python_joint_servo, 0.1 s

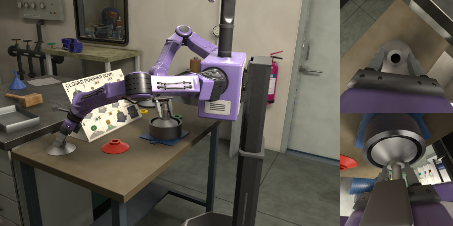R joints 121 17 58 117 134 44 -76, 301 73 959, -33 45 -83, -81 -59 1, 46. L joints 102 45 55 77 59 52 48, 693 359 893, 54 16 -83, 28 -96 0, 62. Torso joints 748. Base. Camera -102 1406 1471, 26 -90 -34, -96 -28 2
right.servo_j([2.106, 0.305, 1.009, 2.050, 2.340, 0.764, -1.333])
right.gripper.move(0.046)
left.servo_j([1.774, 0.790, 0.959, 1.342, 1.029, 0.907, 0.832])
left.gripper.move(0.062)
torso.move(0.748)
base.move(0.000, 0.000, 0.000)

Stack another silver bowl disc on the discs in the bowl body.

right.servo_j([2.086, 0.294, 0.993, 2.049, 2.327, 0.734, -1.325])
right.gripper.move(0.025)
left.servo_j([1.775, 0.791, 0.959, 1.343, 1.029, 0.907, 0.833])
